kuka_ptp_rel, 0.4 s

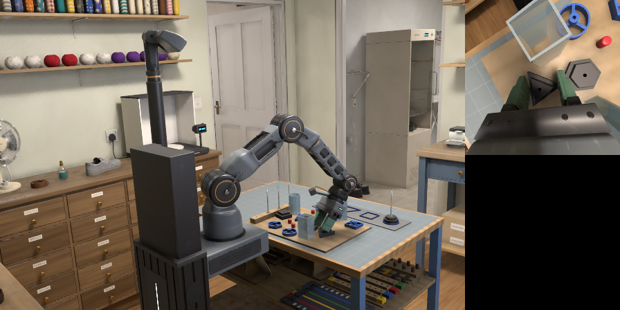R joints 20 49 91 -1 75 -1, 431 -141 47, -54 19 -82, 32 95 1, 49. Torso joints 555. Base. Camera -852 -1131 695, 64 74 -22, 75 -66 -6

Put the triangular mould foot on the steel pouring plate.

PTP_REL {A1 -0.11, A2 0.15, A3 -0.13, A4 -0.24, A5 0.15, A6 0.37}
GRIP(8.7)
